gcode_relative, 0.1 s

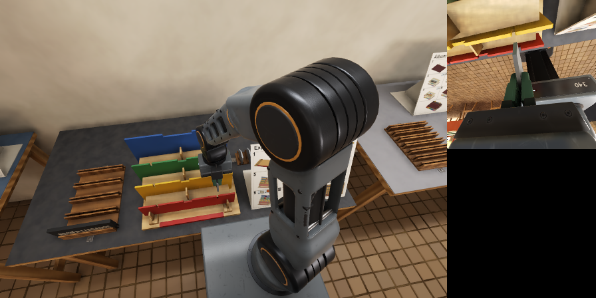R 316 126 252, -19 -1 -98, 0 -100 1, 6. Base. Camera 12 154 848, 57 -10 -81, -17 -99 0

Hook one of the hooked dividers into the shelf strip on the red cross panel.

G91 G1 X0.1 Y-0.1 Z-15.5 A0.0 B0.0 C0.0 S0.3
